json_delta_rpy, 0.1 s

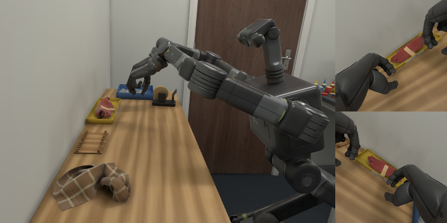R 610 -336 937, 7 14 -99, 99 8 8, 20, tips 15 29 124, 24 64 125, 6 64 125, -10 40 66, -21 39 59. L 612 -184 937, 7 -15 -99, -99 10 -9, 20, tips 15 -29 125, 23 -64 126, 6 -65 125, -10 -40 66, -21 -39 60. Base. Camera 589 947 1231, -9 -94 -32, -100 8 6

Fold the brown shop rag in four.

{"right": {"position": {"x": 0.0, "y": -0.4, "z": -0.1}, "grip": 0.22}, "left": {"position": {"x": 0.0, "y": -0.4, "z": -0.1}}, "base": {"forward": 0.5, "left": 29.7, "turn_left": -0.1}}
